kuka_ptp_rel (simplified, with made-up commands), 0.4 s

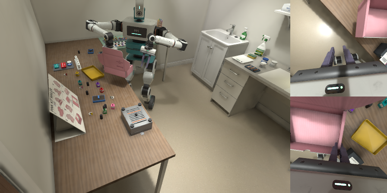R joints 103 34 -99 96 -79 87 -111, 473 -142 163, 0 0 -100, -13 -99 0, 9. L joints 85 48 -70 113 -89 95 -114, 444 171 191, 12 -15 -98, 4 -99 16, 36. Torso joints 308. Base. Camera 1764 490 953, -75 -17 -64, -26 96 5

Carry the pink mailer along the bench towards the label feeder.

R: PTP_REL {A1 -0.32, A2 -0.83, A3 -0.53, A4 1.45, A5 -0.19, A6 -1.29, A7 16.25}
R: GRIP(0.0)
